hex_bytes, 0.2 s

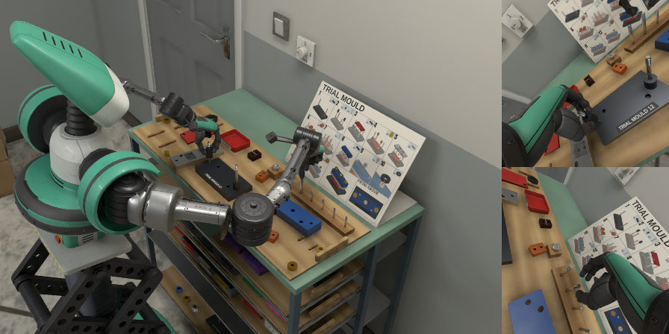R 163 1007 1298, 0 100 2, 22 -2 98, 26, tips 15 26 124, 24 67 125, 7 67 125, -10 40 66, -21 39 60. L -133 1029 1437, 2 100 1, -85 2 -53, 15, tips 16 -30 124, 24 -61 125, 7 -59 125, -10 -43 56, -22 -42 51. Base. Camera 1121, 0 61 79, 100 0 0

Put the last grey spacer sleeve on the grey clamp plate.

800800800800800800BA88008008008008008008008008008008008008008008007FB807911800800800FE0800800800800800800800800800800800800800800800800800800
